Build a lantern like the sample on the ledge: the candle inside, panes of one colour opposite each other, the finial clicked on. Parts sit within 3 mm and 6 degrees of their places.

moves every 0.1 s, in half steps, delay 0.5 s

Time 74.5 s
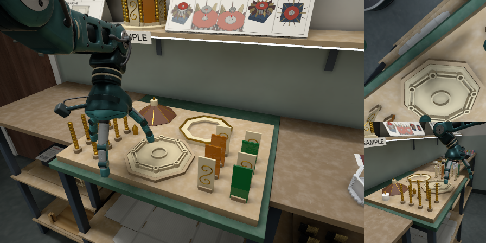C529 R460580362500600500505500600148t500416653i573542653m427542653e451497320

hold
R500498500500494500500
R500496502500486500500
R498496502498476500500t500501501i498499501m502499501
R495494505498468500500t500508503i490494504m510494504
R493492507498462502500t500503500i498499500m502499500
R491490506498460502500t500503499i499499499m501499499
R490490508498460500500i501501498m499501498
R490492508500460500500t500502499i499499499m501499499
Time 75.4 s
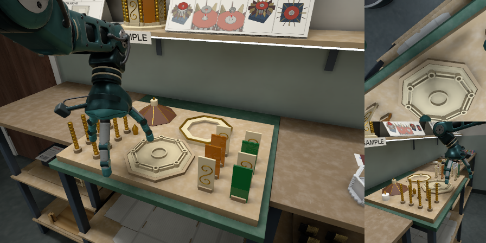C529 R460579363500600500498500600148t500416653i573542653m427542653e451498320

R490492508500460500500t500503499i498499499m503499499
R491494506500460500500t500504499i497498499m503498499
R491492506500462500500t500504500i497498500m503498500
R491494506500462500500t500503500i496498500m504498500
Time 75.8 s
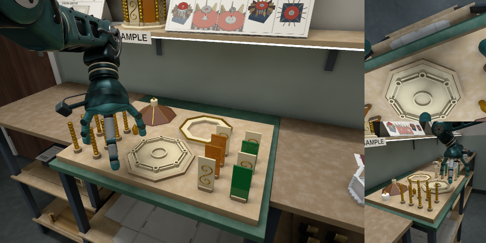C529 R458578364499600498471502596142t500421653i568539654m432539653e448496321

R490492508500460500500t500503500i496498500m504497500
R493494507500460500500t500503500i496498500m504498500
R493492507502460500500t500503500i496498500m504498500
R491494506502462500500t500503500i496498500m504498500
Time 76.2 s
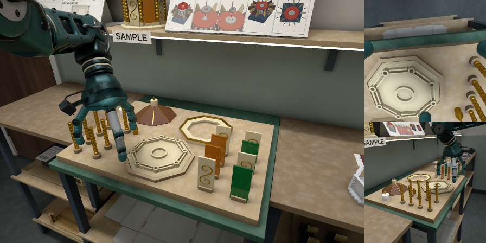C529 R457576366500600498445502583134t500425652i565538652m435537652e444499319

R490492508502462500500t500503500i496498500m504498500
R490492508500460500500t500503500i496498500m504498500
R493494507500460500500t500503500i496497500m504497500
R493494507500460500500t500504500i496497500m504497500
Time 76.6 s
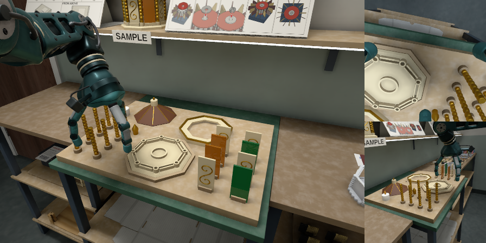C529 R455575367500600497424502564124t500429652i561535653m440535652e441504316

R491494506502460500500t500504500i496497500m504497500
R491492506502460500500t500504500i496498500m504498500
R491492506502462500500t500503500i496497500m504498500
R493494507500462500500t500504500i496498500m504498500
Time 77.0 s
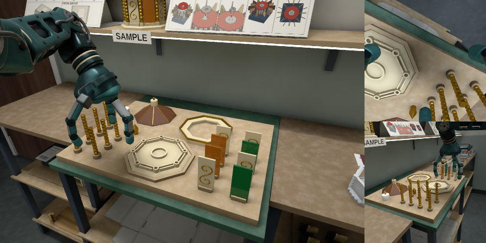C529 R453573369500600498408501540115t500433652i556532652m444532652e439508312

R493494507500460500500t500504500i496497500m504498500
R493494507502460500500t500504500i496498500m504498500
R493494507502460500500t500504500i496498500m504498500
R491494506500462500500t500504500i497498500m503498500
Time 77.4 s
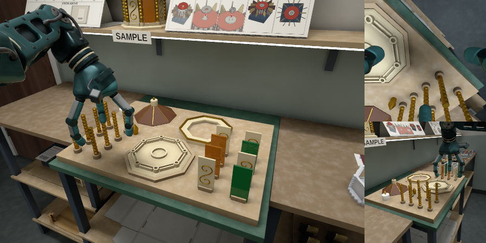C529 R451571370500600499401500512104t500438652i551530652m449529652e437512308

R491492506500462502500t500509500i496498500m504498500
R491494506500460502500i489493499m511493499
R493494507502460500500t500516498i477487495m523487495
R493494507502460500500t500502500i498499500m502499500
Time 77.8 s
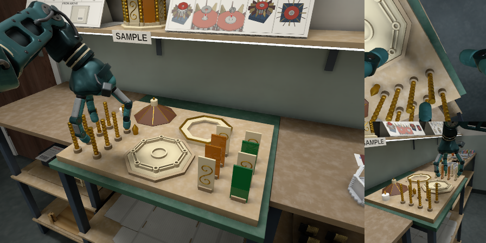C529 R450570372500600499401500484094t500442652i547527652m453527652e437515304

R493494507500460500500t500501500i502501501m498501501
R493492507500462500500t500499501i505503502m495503502
R493494507502462500500t500504501i500500501m500500501
R493496505502460500500
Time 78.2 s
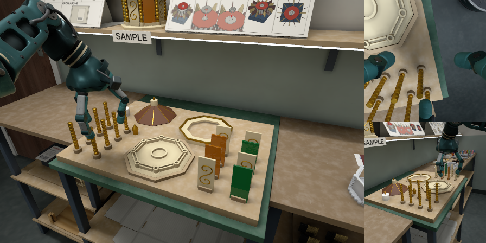C529 R448569373500600499410499456075t500451652i538522652m462522652e437518301

R495496503500460500500t500505500i497498500m503498500
R500498502500462500500t500501500i499499500m501499500
R505502497500466502500t500510498i488493497m512493497
R505506495502472502500t500503500i498499500m502499500
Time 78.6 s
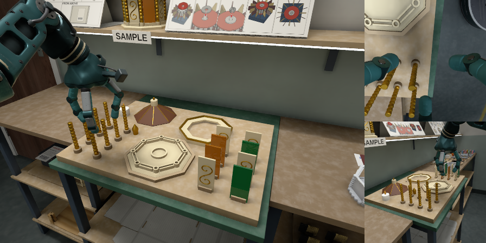C529 R446567375500600499426500433067t500456652i535520652m465520652e437519298

R505504497502482500500t500506499i493496499m507496499
R502502498t500515495i482490493m518490493
Rt500500501i502501501m498501501
Rt500495502
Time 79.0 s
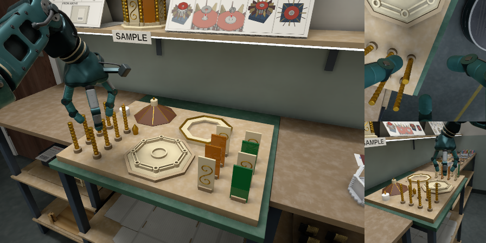C529 R446567375501600500448500415061t500460653i533519652m467519652e438521296

hold
B504500500
B514500502
B527500504
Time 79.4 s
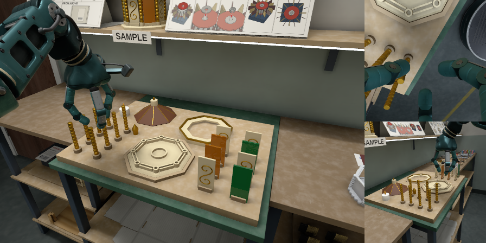C529 R446567375500600500457500410031t500474649i519511649m481511649e440523294

B541500506
B552500507
B560500508
B564501509
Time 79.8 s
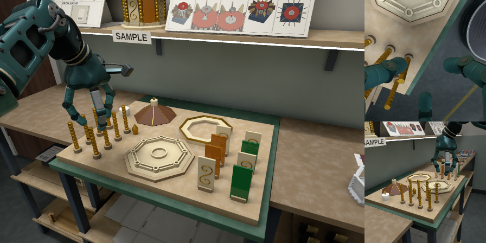C529 R446567375500600501457501410053t500465653i530517652m470517652e440523294

B565501510
B563501508
B558500506
B549500505
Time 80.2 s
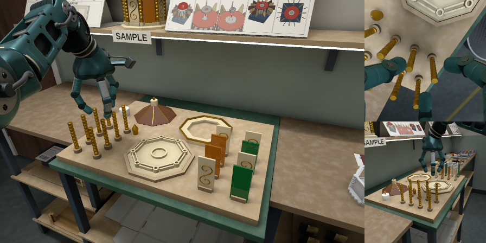C529 R445567393500600501459501409053t500465653i530517653m470517653e440523309

B537500505
B524500504
B511500502
hold
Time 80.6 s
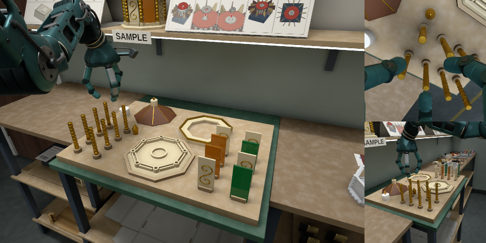C529 R441568420500600500461500408053t500465653i530517653m470517653e438523336

hold
hold
hold
hold
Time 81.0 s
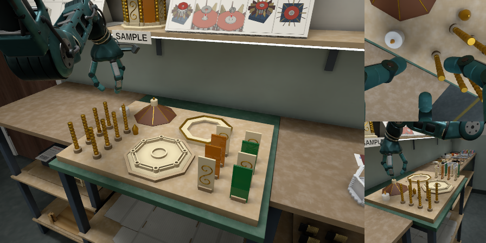C529 R440568435500600500462500407053t500465653i530517653m470517653e438523352

hold
hold
hold
R502508511504498501500
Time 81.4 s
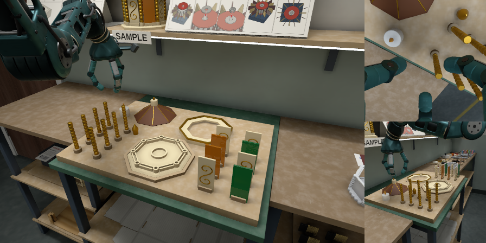C529 R440567433500600501462501407053t500465653i530517653m470517653e437523353

R503522527506494501500
R504538545510492502500
R506550558514490500500
R508554560514488500500
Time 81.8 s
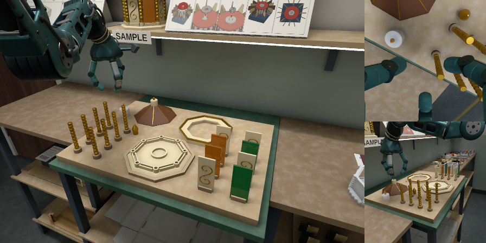C529 R440568434500600500462500407053t500465653i530517653m470517653e437523353

R507554552514490502500
R504546535512492502500
R503538519
R501522508504498501500
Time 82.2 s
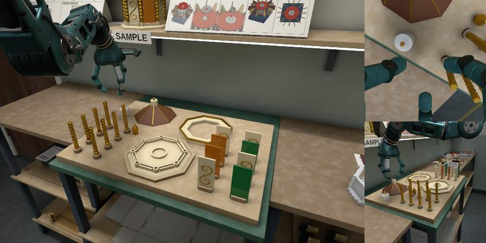C529 R440573441499600505466505406053t500465653i530517653m470517653e438521355

hold
hold
hold
R502516500
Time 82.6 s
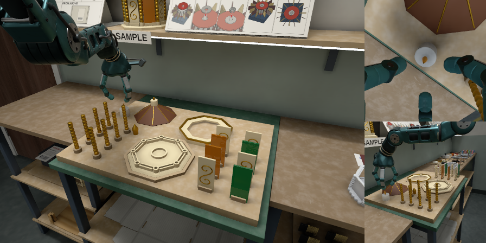C529 R441584450498599513472512405053t500465653i530517653m470517653e439517361

R502532502
R502544502
R500544502
R500542500
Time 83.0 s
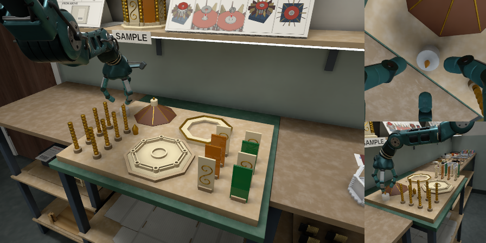C529 R441586451497599514473513405053t500465653i530517653m470517653e439517362

R500534500
R500520500
hold
hold
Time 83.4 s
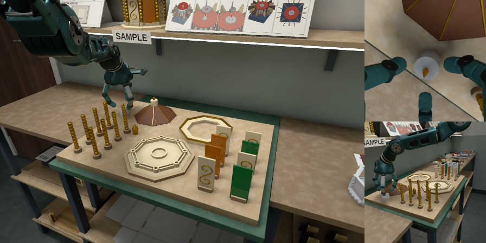C529 R442592451497599514473513405053t500465653i530517653m470517653e440515364

hold
hold
Rt500503500i497499500m503499500
Rt500509500i493496500m507496500
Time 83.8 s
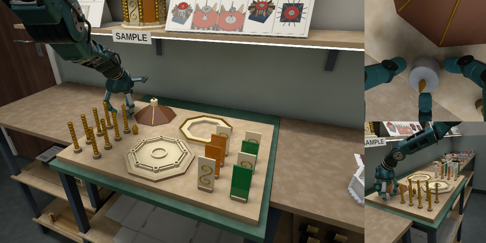C529 R442598451497599514473513405053t500465653i530517653m470517653e439510370

Rt500512500i489494500m511494500
Rt500512500i489494500m511494500
Rt500503499i497498499m503498499
R500500500t500505497i493496496m507496496
Rt500509495i488493493m512493493
Rt500510495i487492493m513492493
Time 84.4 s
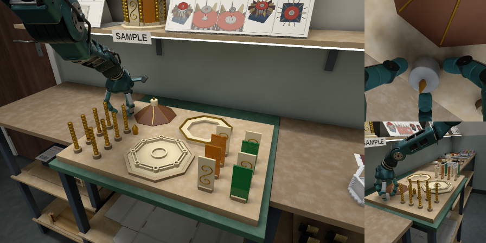C529 R442598451497599514473513405047t500469653i528516653m472516653e439509370

R500496502t500510496i487493494m513493494
R500484502
R502472498500502498500
R510458488500506500500
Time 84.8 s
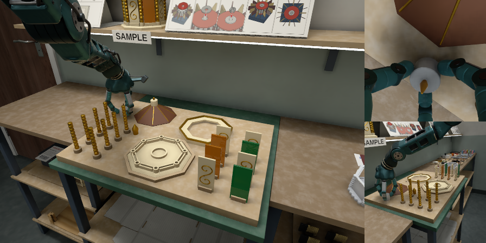C529 R442598451497599514473513405034t500475652i522513653m478513653e439509370

R521452475500510502500
R540454456500516502500
R558458439500520502500
R568464427500522502500
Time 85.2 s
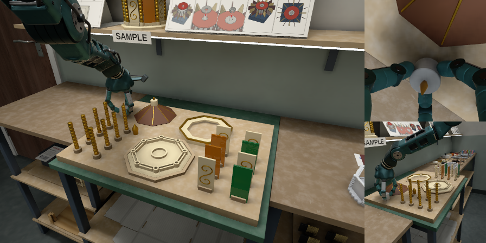C529 R442597452498599514473513405032t500476652i521512652m479512652e439510369

R573470422498522502500
R570478417498524502500
R566484416498524502500
R561492409498524500500
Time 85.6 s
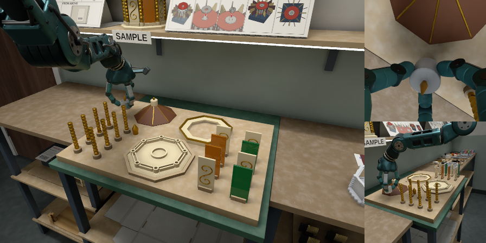C529 R446588447498599514466513407032t500476652i521512652m479512652e441520357

R555498406498526498500
R548506401498526498500
R544512400498524498500
R540520400498524498500
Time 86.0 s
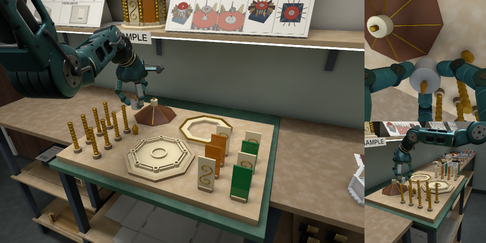C529 R460581431499599514451512413032t500476652i521512652m479512652e444528342

R538524401498522498500
R533528408498522498500
R526530423498520498500
R517534452500514498500
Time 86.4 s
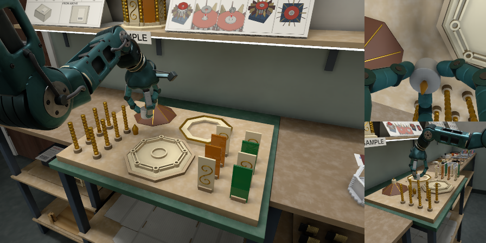C529 R472581411501599514437512423032t500476652i521512652m479512652e445533326

R509536475500508498500
R503524492498504498500
hold
hold
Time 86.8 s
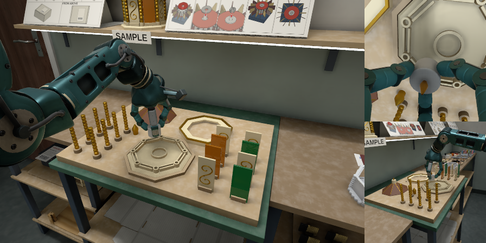C529 R479585391504599513425512435032t500476652i521512652m479512652e441535310

hold
R500502500
R502508500500500502500
R502512502
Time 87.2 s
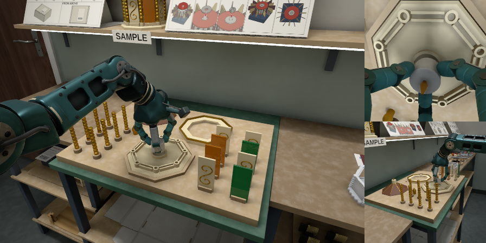C529 R482592383506599512421513440032t500476652i521512652m479512652e439535305

R502514502
R500514500
R500512498
hold
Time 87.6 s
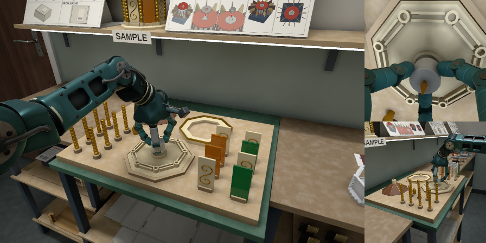C529 R482592384507599512421513440032t500476652i521512652m479512652e439535305

R500502500
hold
hold
Rt500507497i491494496m509494496
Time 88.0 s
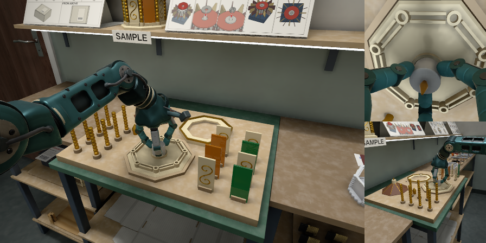C529 R482595384506599512421512440032t500476652i521512652m479512652e439535306

R500498500t500502499i497498499m503498499
Rt500499500i501500500m499500500
Rt500499500
Rt500498500i501501500m499501500
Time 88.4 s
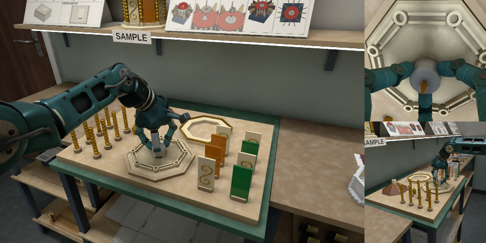C529 R482596384506599512421512440032t500476652i521512652m479512652e439535306

Rt500498500i502501500m498501500
Rt500497500i503501500m497501500
hold
R500490500t500495500i504502500m496502500
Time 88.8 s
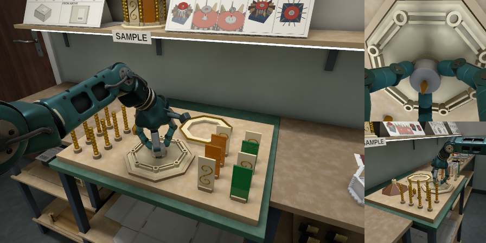C529 R482595384506599512421512440035t500475652i523513652m477513652e439535306

R500476500
R498462502
R495456503498500502500
R481454513i499499500m501499500
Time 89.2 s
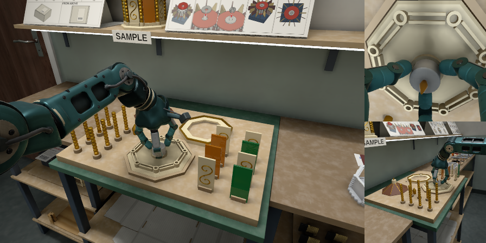C529 R482595384506599512421512440041t500472652i525514652m475514652e439535306

R459456527495500503500t500504499i494497498m506497498
R436458541493500503500t500501500i499499500m501499500
R422460551493500503500t500503501i497498501m503498501
R412460559493500505500t500507501i494496501m506496501
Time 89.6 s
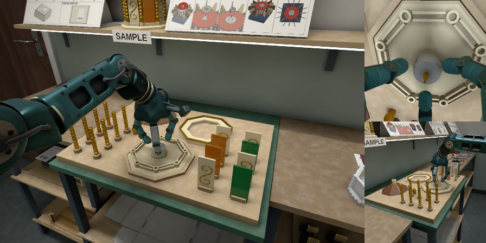C529 R482590384506599512421512440048t500467652i528516652m472516652e439535305

R410464559491500506500t500511500i492495500m508495500
R413470557491500504500t500503499i495497498m505497498
R417478554491500504500t500501500i499499500m501499500
R435494543t500501500i499500500m501500500
